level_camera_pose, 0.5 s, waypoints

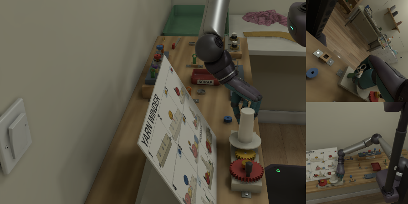R 243 605 970, -5 98 -21, 98 1 -19, 1, tips 15 35 124, 16 57 125, 7 45 63, -10 42 56, -22 42 51. Base. Camera 673, -2 48 88, 100 3 0
R561651493495598479598501481001t500500500i500500500m500500500r500500500l500500500 B500500500

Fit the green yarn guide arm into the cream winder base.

R561654493495598479598501482000t502512496i503488495
